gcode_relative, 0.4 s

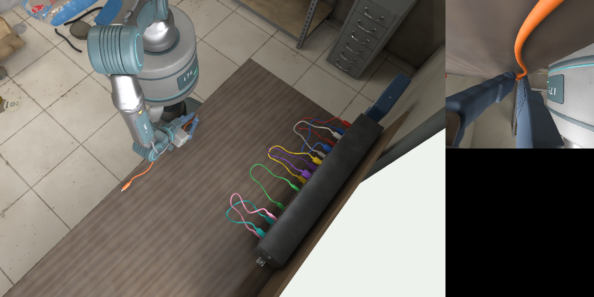R 285 -173 21, 9 87 -48, -97 18 15, 10. Base. Camera 658 -609 1067, -18 34 -92, 87 50 1

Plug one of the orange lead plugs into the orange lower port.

G91 G1 X53.4 Y-0.9 Z31.2 A0.0 B-0.3 C-8.8 S7.4
